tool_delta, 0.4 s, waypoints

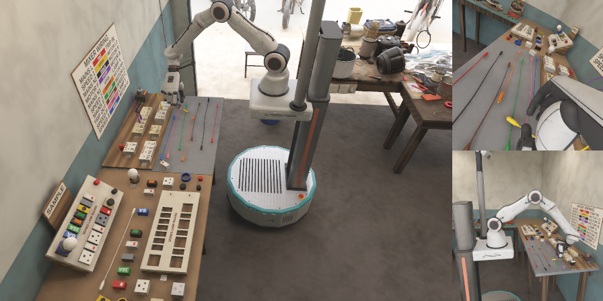R -272 1087 1470, 18 98 -5, -27 0 -96, 8, tips 24 46 154, 25 88 157, 9 61 105, -14 57 94, -30 55 85. Base. Camera 1132, 0 71 71, 100 0 0

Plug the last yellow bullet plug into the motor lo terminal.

R509503542496487526501t500500500i499500500m500500500r500501500l500500500 B500500500
